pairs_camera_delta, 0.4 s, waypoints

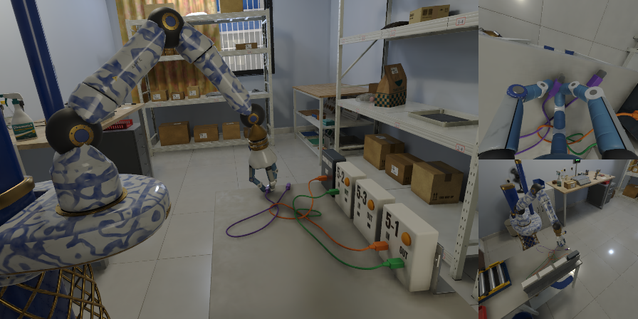R 98 92 959, 24 88 40, 95 -12 -29, 8, tips 0 -17 146, 7 7 143, -6 7 143. Base. Camera 1224, -8 -94 -32

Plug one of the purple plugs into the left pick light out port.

position x=+0 y=+4 z=+2 rotation rx=+0.0 ry=-0.1 rz=+0.1 grip=+4 thumb thumb_x=+0 thumb_y=-2 thumb_z=+0 index index_x=+2 index_y=+1 index_z=+0 middle middle_x=-2 middle_y=+1 middle_z=+0 | base forward=+0 left=+0 turn_left=+0.0
